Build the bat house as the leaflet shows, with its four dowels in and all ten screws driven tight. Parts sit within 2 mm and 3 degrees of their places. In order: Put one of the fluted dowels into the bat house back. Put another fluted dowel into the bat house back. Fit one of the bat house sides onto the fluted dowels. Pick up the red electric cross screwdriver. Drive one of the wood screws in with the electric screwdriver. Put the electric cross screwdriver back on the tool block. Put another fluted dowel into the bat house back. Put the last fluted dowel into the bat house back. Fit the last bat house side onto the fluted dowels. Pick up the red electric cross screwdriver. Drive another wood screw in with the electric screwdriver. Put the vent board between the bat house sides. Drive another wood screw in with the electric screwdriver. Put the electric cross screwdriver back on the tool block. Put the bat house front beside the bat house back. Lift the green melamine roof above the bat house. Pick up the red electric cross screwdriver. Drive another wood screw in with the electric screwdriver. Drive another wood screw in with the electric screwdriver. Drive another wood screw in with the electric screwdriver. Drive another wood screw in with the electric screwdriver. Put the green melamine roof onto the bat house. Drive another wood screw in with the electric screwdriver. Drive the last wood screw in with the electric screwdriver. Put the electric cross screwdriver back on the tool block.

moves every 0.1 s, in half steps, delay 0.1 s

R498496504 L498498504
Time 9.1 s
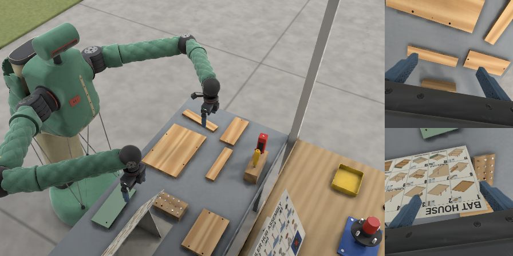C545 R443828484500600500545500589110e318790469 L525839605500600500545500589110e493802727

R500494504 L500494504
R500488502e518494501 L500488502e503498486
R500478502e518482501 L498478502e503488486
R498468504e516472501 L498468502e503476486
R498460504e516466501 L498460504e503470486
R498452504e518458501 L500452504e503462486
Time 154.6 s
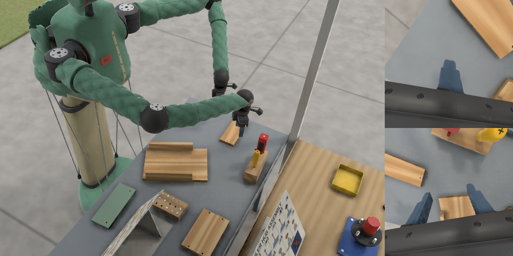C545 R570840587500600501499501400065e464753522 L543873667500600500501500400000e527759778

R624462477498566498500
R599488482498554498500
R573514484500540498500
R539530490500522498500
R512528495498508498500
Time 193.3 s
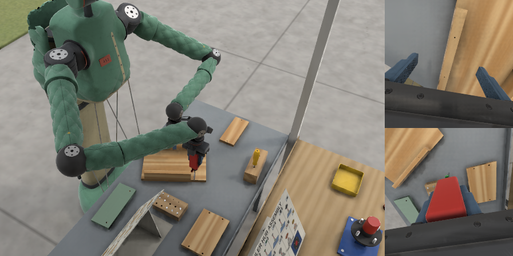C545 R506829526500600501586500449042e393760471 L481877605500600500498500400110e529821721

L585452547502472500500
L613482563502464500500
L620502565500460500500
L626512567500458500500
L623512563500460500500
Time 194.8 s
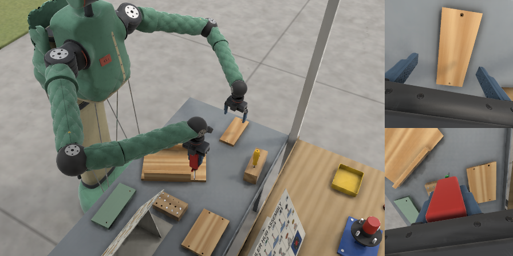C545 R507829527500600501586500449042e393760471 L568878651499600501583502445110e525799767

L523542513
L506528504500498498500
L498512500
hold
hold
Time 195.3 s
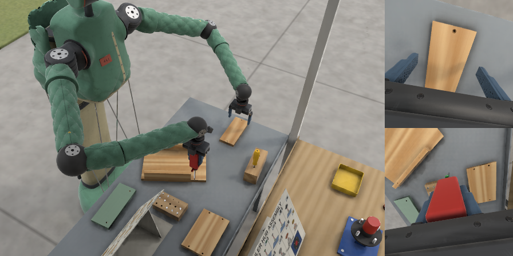C545 R507829527500600501586500449042e393760471 L573887654499600501587501450110e524802766

hold
hold
L498496498
L496496496
L496496496
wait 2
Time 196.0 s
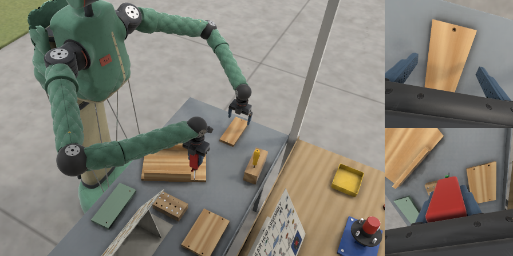C545 R507829527500600501586500449042e393760471 L573887653499600501586501450110e524802766

L498506500
L496518502498498500500
L496534502
L496542504498498498500
L496546502498500498500
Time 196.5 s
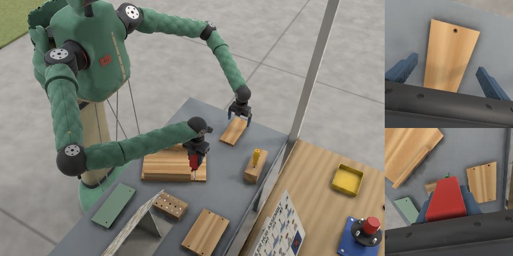C545 R507829527500600501586500449042e393760471 L573892653499600500587501451110e523803766

L496544502
L498534500
L498520500
L498506500
hold
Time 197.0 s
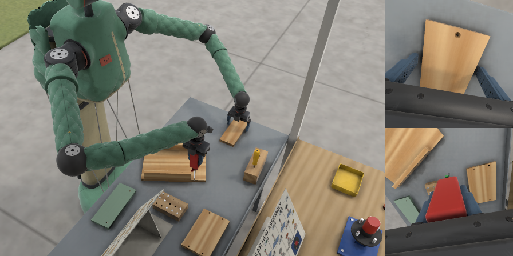C545 R507829527500600501586500449042e393760471 L573901654500600500587500451110e522808764

hold
hold
L498496500500500500460
L498496500500500500460
L498496500500500500460
L498496500500500500460
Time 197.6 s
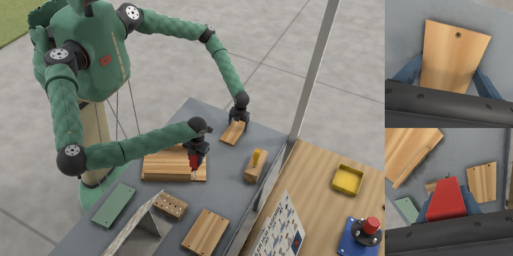C545 R507829527500600501586500449042e393760471 L573901653500600500587500451090e522808764

L498496500500500500490
L498496500500500500490
L498488500500500500490
L498474500
L496452496
L493430488500498500500e515480491
L480426461500494500500e520486473
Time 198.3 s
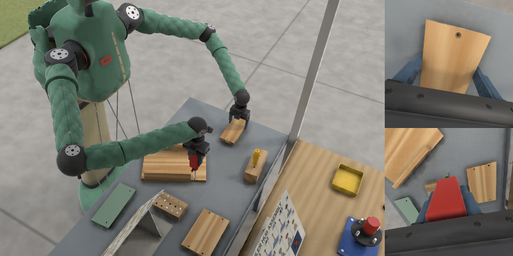C545 R507829527500600501586500449042e393760471 L573895653500600500587500451089e522806765

L464446424500490500500e523510441
L452462391500486500500e525530413
L447470379500484500500e526536399
L447470377498484500500e524532395
L447470379498486500500
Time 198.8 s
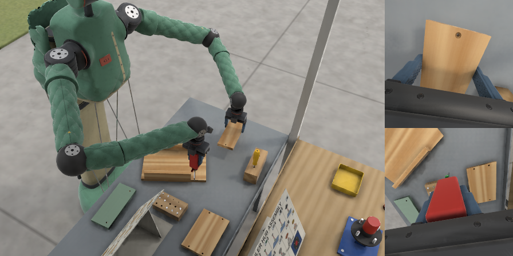C545 R507830527500600501586501449042e393760471 L563884630500600500592500461089e527808752

L441468380498486500500
L433468386500484500500
L418466401500482500500
L400466426498482500500
L383468451498484502500
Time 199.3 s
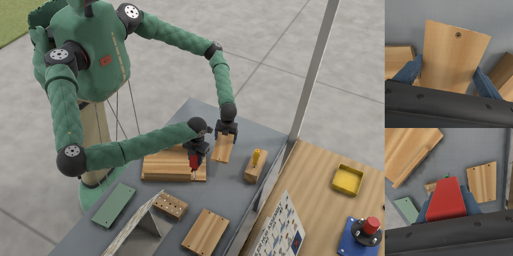C545 R507829526500600501586500449042e393760471 L546877601501600500597499475089e531815729

L371470472498484502500e492524459
L371470484500484500500
L368472488500486500500
L370474488500486502500
L372474489500484502500
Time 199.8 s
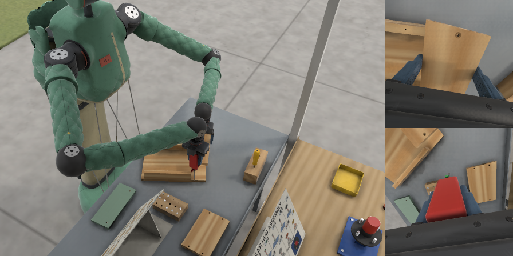C545 R506829526500600501586500449042e393760471 L513870594501600500599499489089e529821720

L388488489500486502500
L416516493500490502500
L450534497
L478530501498498500500
L494520504
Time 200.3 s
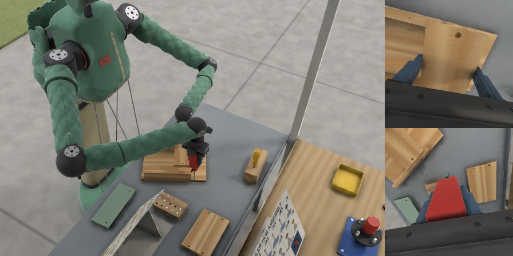C545 R506829526500600501586500449042e393760471 L492872591500600500600500498089e524830712

hold
hold
hold
hold
hold
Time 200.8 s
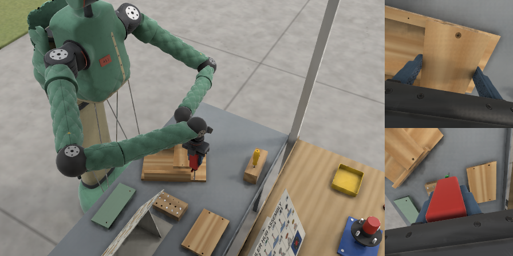C545 R506829526500600501586500449042e393760471 L492874591500600499600500498089e523831713

hold
L502496504
hold
L500496504
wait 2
L498514502500500500500
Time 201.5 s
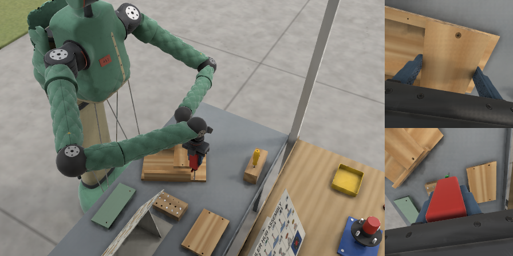C545 R506829526500600501586500449042e393760471 L492874591500600499600500498089e523831713

L498530502
L498538502
L500534502
L498528502
L498520502
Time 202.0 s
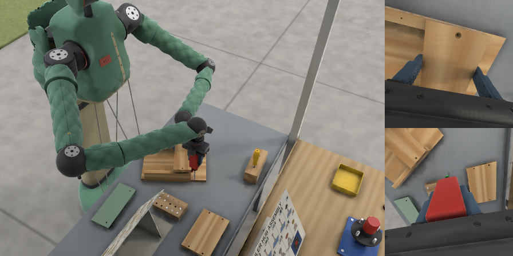C545 R506829526500600501586500449042e393760471 L492882591500600500600500499089e521834714

L500508502
hold
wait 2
L500500502500500500521
hold
hold
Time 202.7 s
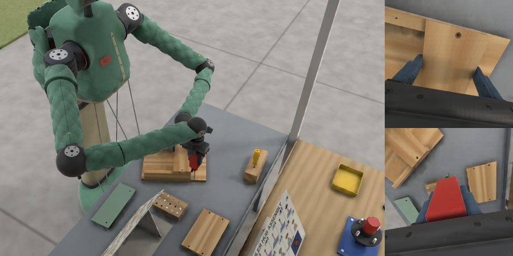C545 R506829526500600501586500449042e393760471 L492884591500600500600500498089e520835714

hold
hold
hold
R490498503 L498490504
R476504501 L500478504
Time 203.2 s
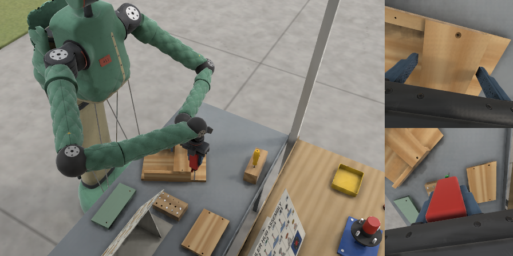C545 R506829526500600501586500449042e393760471 L492885591500600500600500498110e520835714

R450514497 L500460502e513482489
R418526493 L498444502
R394538490500498500500 L496444502
R382546489 L498458502
R396550492 L500474502
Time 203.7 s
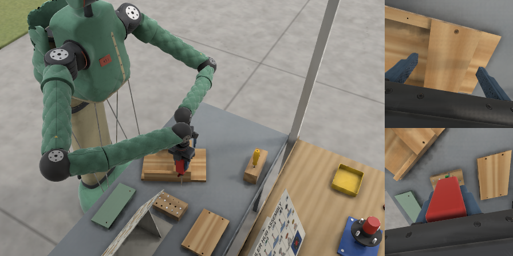C545 R488837524500600501586500450042e379762468 L492874591500600500600500498110e523831713

R428558496500500500500
R462556500e482522501
R484542503e502514502
R496520502
R498504502
